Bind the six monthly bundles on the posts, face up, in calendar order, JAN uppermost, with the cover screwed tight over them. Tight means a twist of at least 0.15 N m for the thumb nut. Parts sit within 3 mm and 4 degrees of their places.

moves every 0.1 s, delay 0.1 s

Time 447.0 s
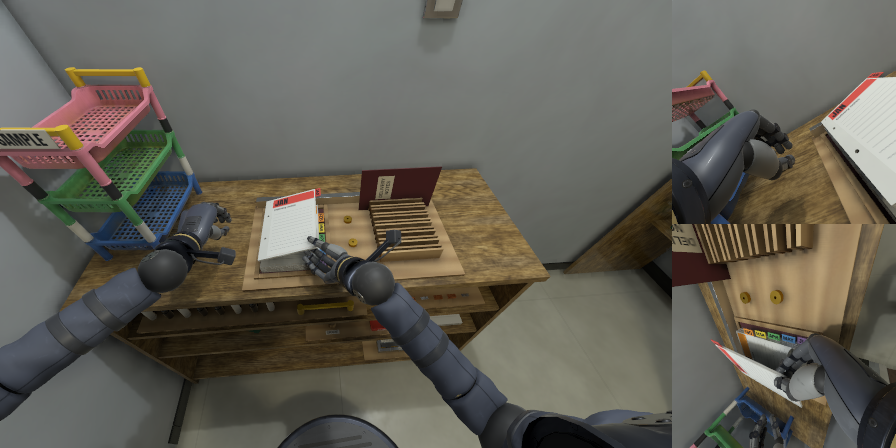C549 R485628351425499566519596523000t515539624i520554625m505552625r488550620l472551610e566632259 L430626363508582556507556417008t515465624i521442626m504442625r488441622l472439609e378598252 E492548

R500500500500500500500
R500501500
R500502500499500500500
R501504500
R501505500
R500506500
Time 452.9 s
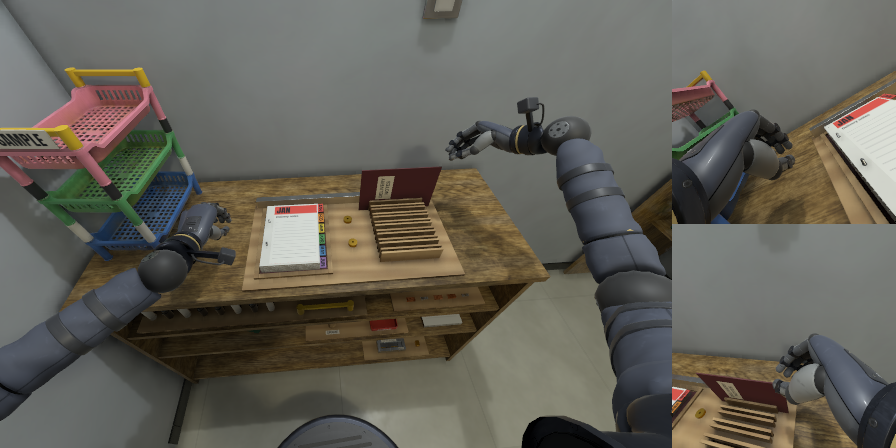C549 R576601401433573511503488599010t515534624i521559625m504559625r487559622l472561610e606591295 L430626363507582556507556417008t515465624i521442626m504442625r488441622l472439609e378598252 E492548

R506509501501500499500
hold
hold
hold
hold
hold
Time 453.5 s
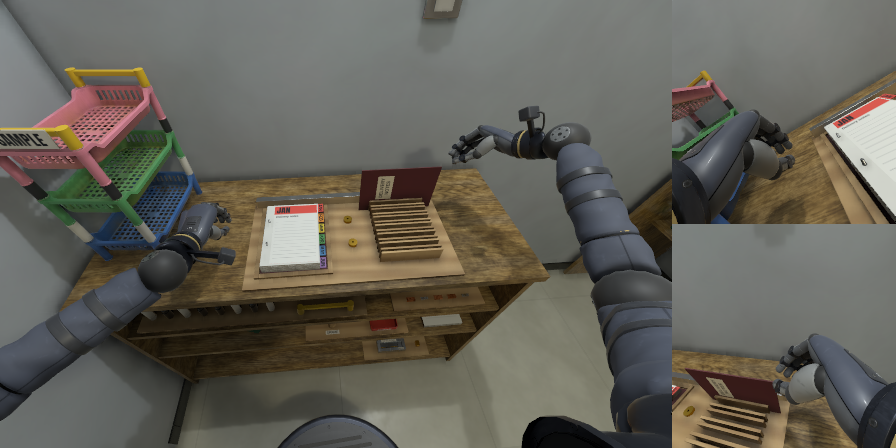C549 R576603401433573512503487599010t515534624i521559625m504559625r487559622l472561610e606591295 L430626363508582556507556417008t515465624i521442626m504442625r488441622l472439609e378598252 E492548

R497503500
R493508501
R488513502
R484516502
R483517502500501500500
R486516502
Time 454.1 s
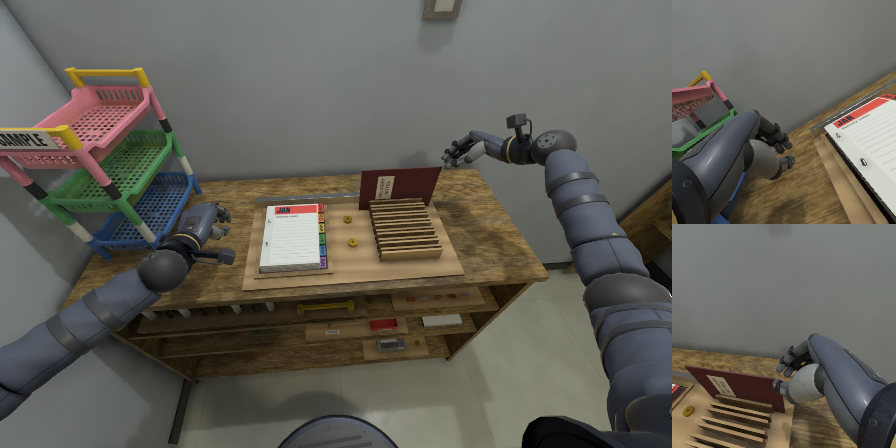C549 R570609402433573512504487599010t515534624i521559625m504559625r487559622l472561610e603595295 L430626363508582556507556417008t515465624i521442626m504442625r488441622l472439609e378598252 E492548

R488513502
R491510502
R494507501
R496504500
R497502500
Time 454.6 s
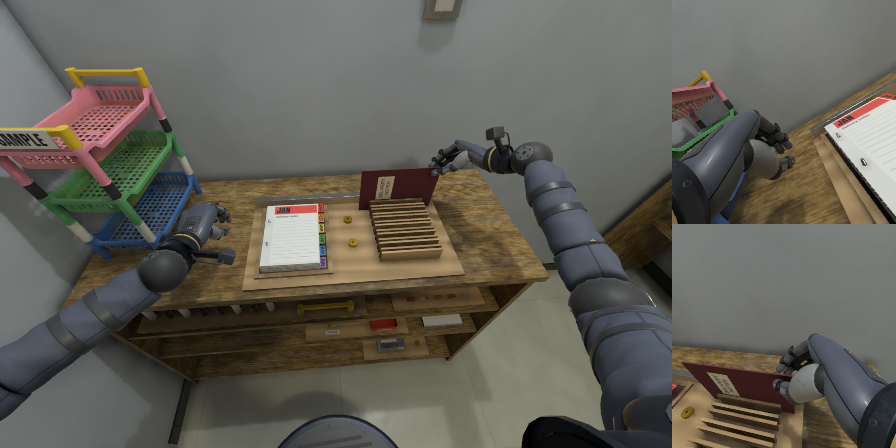C549 R566614403433573512504487599010t515534624i521559625m504559625r487559622l472561610e601597295 L430626363508582556507556417008t515465624i521442626m504442625r488441622l472439609e378598252 E492548

hold
hold
Rt500504500i500497500m500496500r500496500l500494500
Rt500505500i500496500m500495500r500495500
Ri500495500m500494500r500495500l500493499
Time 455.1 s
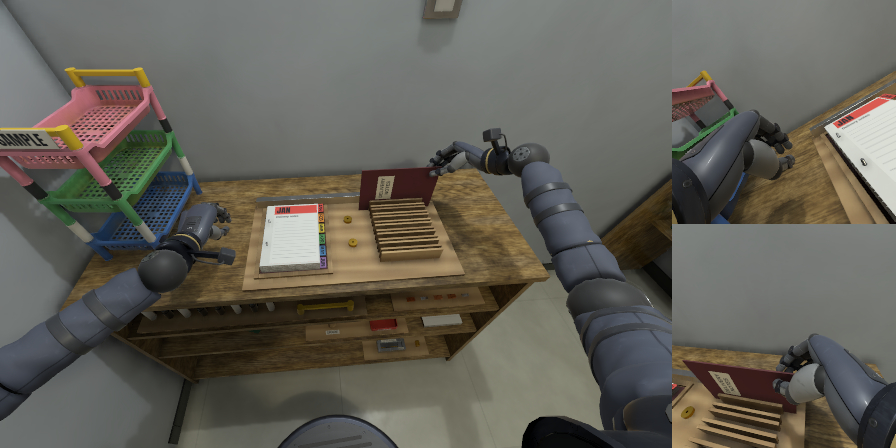C549 R565615403433573512504487599005t515537624i521557625m504556626r487556622l472557610e600597295 L430626363508582556507556417008t515465624i521442626m504442625r488441622l472439609e378598252 E492548

Rt500504500i500495500m500494500r500495500
Rt500499500i500495500r500498500
Rt500507498i500498499m500498499l501497500
Rt502520492i499493496m501496497r500497499
Rt504531485i499488493m501494495r501496498
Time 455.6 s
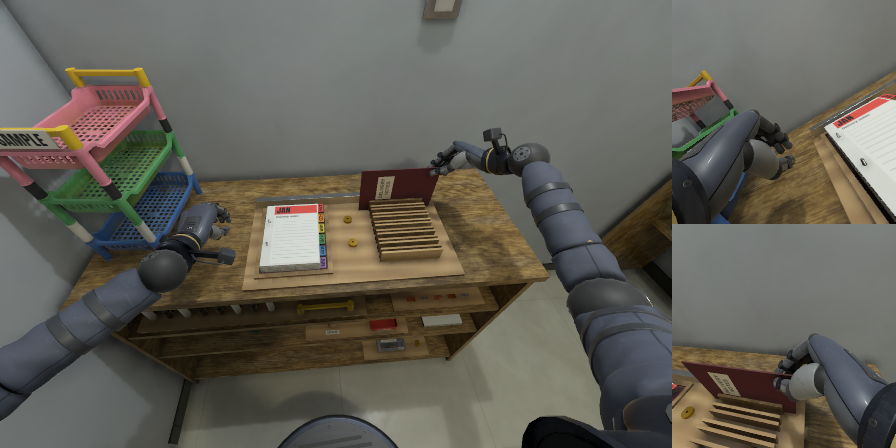C549 R565614403433573512504487599000t515538625i521553625m504553626r487554622l472552609e600597295 L430626363508582556507556417008t515465624i521442626m504442625r488441622l472439609e378598252 E492548

Rt504532484i499485493m501491495r501495498
Rt504530485r501494497
Rm500490495
hold
Ri496485493
R500499500
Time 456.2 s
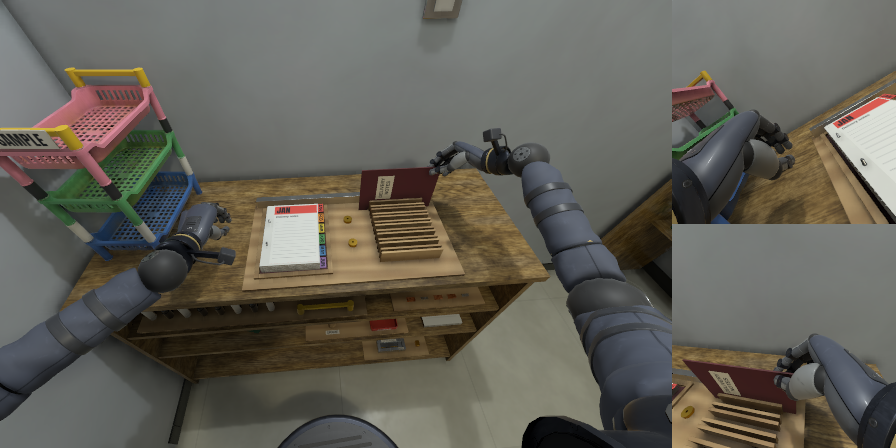C549 R565615403433573512504487599000t516541624i523553625m503553625r487553622l473551609e600597295 L430626363508582556507556417008t515465624i521442626m504442625r488441622l472439609e378598252 E492548

R498495500500500498500
R496489499500500494500
R492479499501500489500
R487471499501500485500
R482463498501500482500
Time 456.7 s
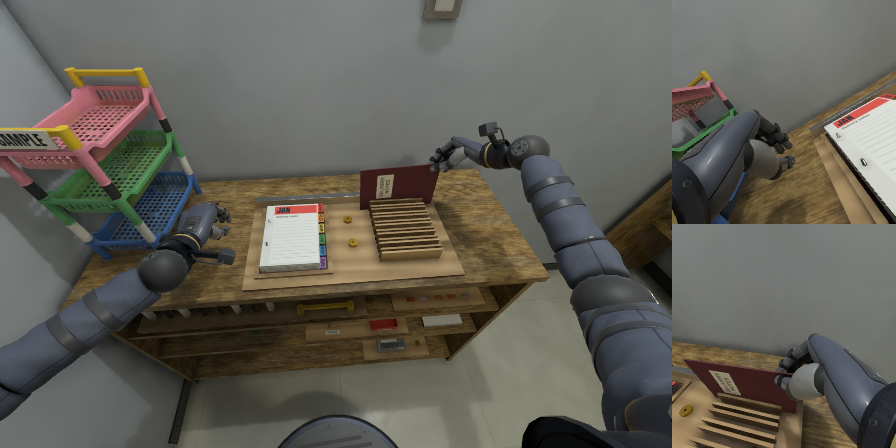C549 R563609403442580513501485599000t515541624i521553625m503553625r487553622l473551609e602593297 L430626363507582556507556417008t515465624i521442626m504442625r488441622l472439609e378598252 E492548

R478457497501500480500
R473452497501500482500
R468449497501500486500
R463446497501500490500
R459444496501501493500
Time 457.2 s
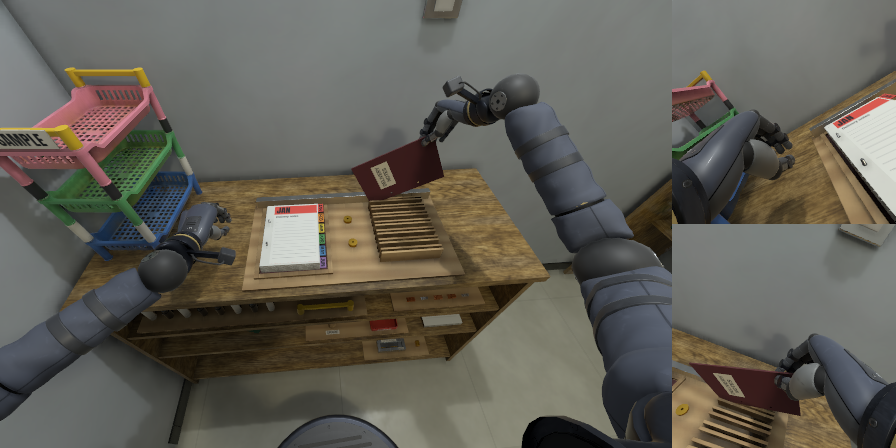C549 R550586402469594514496484599000t515541624i521554625m503552625r487552621l473551609e596581309 L430626363507582556507556417008t515465624i521442626m504442625r488441622l472439609e378598252 E492548

R459447494499502495500i499482491m501492496r500498499
R461455492496504497500
R467468488492507501500
R473480484489511504500
R480492480485515506500
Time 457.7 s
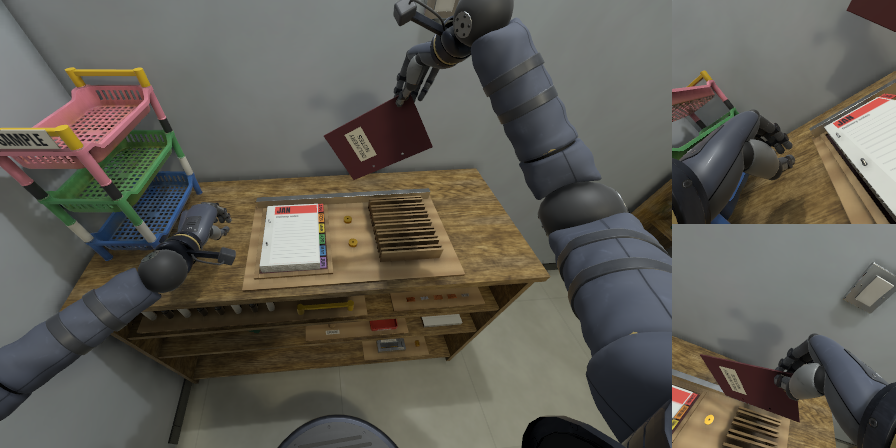C549 R531563397475596509504491600000t516541624i521554625m503552625r487550620l473551609e582568320 L430626363508582556507556417008t515465624i521442626m504442625r488441622l472439609e378598252 E492548

R483500477483518508500
R485505476482519509500e487496505
R485506475481519509500e495491503
R486506475480519509500e501485502
R487505475481519510500e504485501
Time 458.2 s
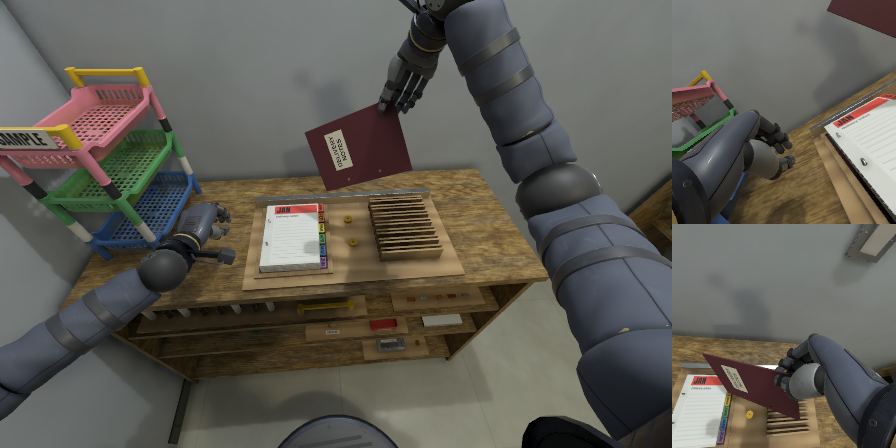C549 R521563384460591490535526590000t516541624i521554625m503552625r487550620l473551609e577563323 L430626363508582556507556417008t515465624i521442626m504442625r488441622l472439609e378598252 E492548

R487506475481519510500t502529485r501499500e505488500
R486507475481520510500e507489499
R486508475481520510500e509491498
R486510475483519510500e509500497
R485517476487520512500e510514495
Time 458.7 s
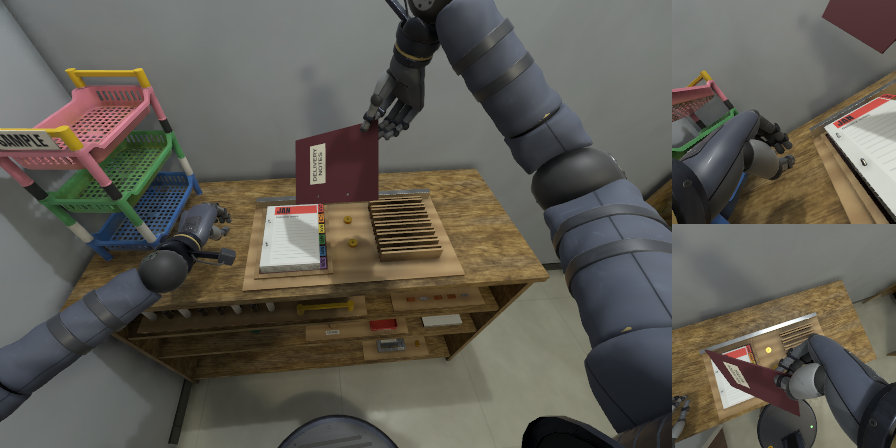C549 R513567370439577479555560558000t516541624i521554625m503552625r488550621l473551609e581559322 L430626363508582556507556417008t515465624i521442626m504442625r488441622l472439609e378598252 E492548

R484525479492521513500
R484535481497521515500
R482543483501522516500
R482546484504523516500
R481548484505523516500
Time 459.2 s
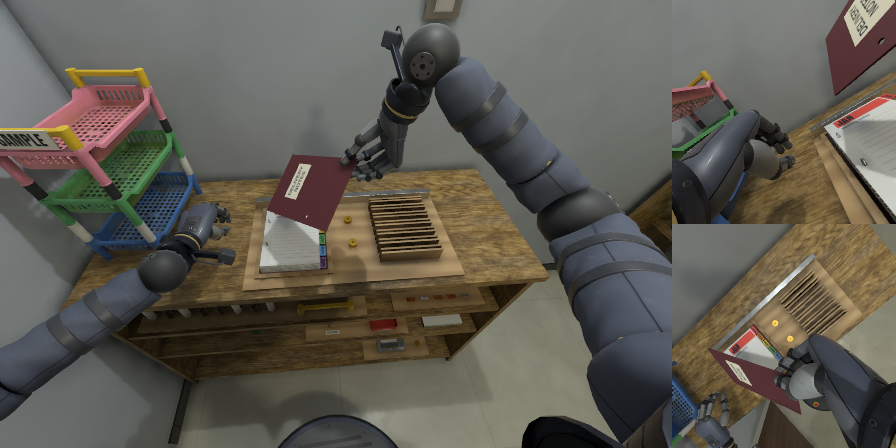C549 R502584360417556502554578531000t516541624i521554625m503552625r488550621l473551609e588580314 L430626363508582556507556417008t515465624i521442626m504442625r488441622l472439609e378598252 E492548

R480548484506523516500
R480548483506523515500e499551469
R481545484506522515500e486560463
R481542486505520514500e468572450
R482539488505519513500e456572438
